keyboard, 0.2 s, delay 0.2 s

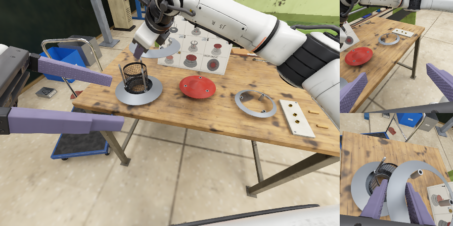R -108 235 503, -44 71 55, 48 -34 81, 38. L -114 178 188, 79 52 31, 41 -8 -91, 128. Base. Camera 475, 0 76 65, 100 0 0

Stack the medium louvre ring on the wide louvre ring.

R> a9 f2 s3 q1 x6
